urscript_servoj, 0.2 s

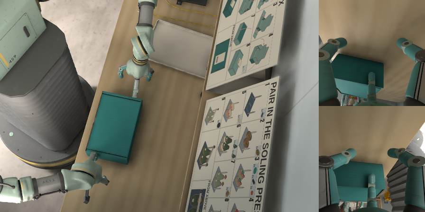R joints 87 39 -104 88 -100 81 22, 515 -180 51, -12 24 -96, -99 0 12, 74, tips 0 -45 147, 39 22 147, -39 22 147. L joints 85 52 -104 113 -112 73 101, 442 201 49, 0 -26 -96, 47 85 -23, 111, tips 0 64 147, 55 -32 147, -54 -31 147. Torso joints 338. Base. Camera 842 -336 1593, -16 31 -94, 84 54 4
servoj([1.5142, 0.6732, -1.8080, 1.5320, -1.7477, 1.4151, 0.3915]) # right
rq_move(123) # right
set_thumb([0.000, -0.045, 0.147]) # right
set_index([0.039, 0.022, 0.147]) # right
set_middle([-0.039, 0.022, 0.147]) # right
servoj([1.4891, 0.9070, -1.8081, 1.9700, -1.9597, 1.2679, 1.7660]) # left
rq_move(57) # left
set_thumb([0.000, 0.064, 0.147]) # left
set_index([0.055, -0.032, 0.147]) # left
set_middle([-0.054, -0.031, 0.147]) # left
set_torso([0.338])
set_base([0.000, 0.000, 0.0000])

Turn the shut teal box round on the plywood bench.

servoj([1.5031, 0.7474, -1.7985, 1.7170, -1.8134, 1.3734, 0.6725]) # right
rq_move(122) # right
set_middle([-0.039, 0.023, 0.147]) # right
servoj([1.5206, 0.8460, -1.8338, 1.8217, -1.8819, 1.2637, 1.5551]) # left
rq_move(55) # left
set_middle([-0.055, -0.032, 0.147]) # left
set_base([0.000, 0.000, 0.0002])
